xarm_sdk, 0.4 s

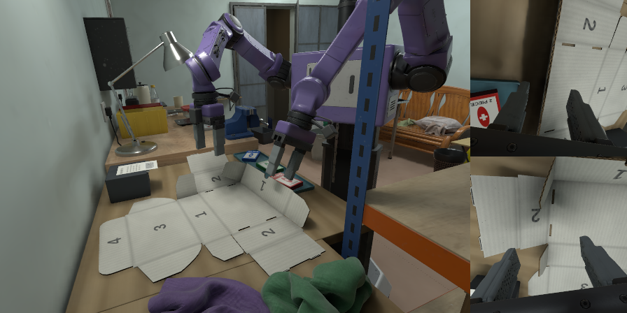R 567 -160 135, 1 -1 -100, 10 99 -1, 80. L 505 35 84, 39 -16 -91, 84 -34 42, 50. Base. Camera 1000 356 340, -68 -66 -33, -68 73 -6
right.set_servo_cartesian([566.8, -160.2, 134.7, -179.4, 0.5, 174.1])
right.set_gripper_position(723)
left.set_servo_cartesian([505.0, 34.7, 84.4, 155.1, 0.1, 68.2])
left.set_gripper_position(457)
base.move(0.0, 0.0, 0.0)

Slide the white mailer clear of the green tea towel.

right.set_servo_cartesian([576.4, -123.6, 134.7, -179.8, 0.8, 178.0])
left.set_servo_cartesian([501.5, 67.2, 84.2, 155.1, 0.1, 72.0])
base.move(0.0, 0.0, -3.7)
